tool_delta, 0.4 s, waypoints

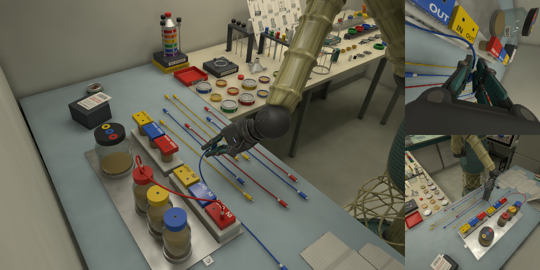R 35 602 687, -62 69 36, -48 -70 52, 11. Camera 737, 1 63 78, 100 -1 0

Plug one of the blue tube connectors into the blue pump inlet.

R528484456491544525489
